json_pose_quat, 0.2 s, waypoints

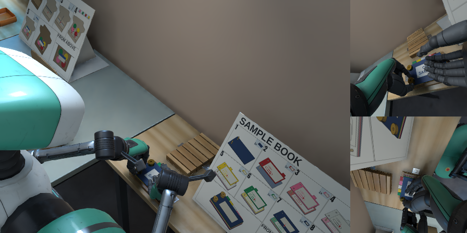R 477 55 64, 47 84 -27, -13 -24 -96, 17, tips 15 31 125, 21 63 125, 4 63 125, -12 63 121, -28 65 110. L 446 131 38, 5 2 -100, -98 -19 -6, 8, tips 13 -31 124, 16 -63 126, 6 -44 65, -9 -41 58, -22 -41 52. Base. Camera -54 -510 1000, 52 52 -68, 73 -68 4
{"right": {"position": [0.477, 0.055, 0.064], "rotation": [0.583, -0.772, 0.201, -0.156], "gripper": 0.017, "thumb": [0.015, 0.031, 0.125], "index": [0.021, 0.063, 0.125], "middle": [0.004, 0.063, 0.125], "ring": [-0.012, 0.063, 0.121], "little": [-0.028, 0.065, 0.110]}, "left": {"position": [0.446, 0.131, 0.038], "rotation": [0.025, -0.773, 0.634, -0.014], "gripper": 0.008, "thumb": [0.013, -0.031, 0.124], "index": [0.016, -0.063, 0.126], "middle": [0.006, -0.044, 0.065], "ring": [-0.009, -0.041, 0.058], "little": [-0.022, -0.041, 0.052]}, "base": [0.000, 0.000, 0.000]}

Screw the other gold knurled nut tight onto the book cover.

{"right": {"position": [0.477, 0.055, 0.062], "rotation": [0.584, -0.771, 0.201, -0.156], "gripper": 0.018, "middle": [0.004, 0.065, 0.125]}, "left": {"position": [0.446, 0.130, 0.037], "rotation": [0.017, -0.813, 0.582, -0.011], "gripper": 0.010, "thumb": [0.013, -0.029, 0.124], "index": [0.015, -0.065, 0.126], "ring": [-0.010, -0.041, 0.057], "little": [-0.021, -0.041, 0.052]}}
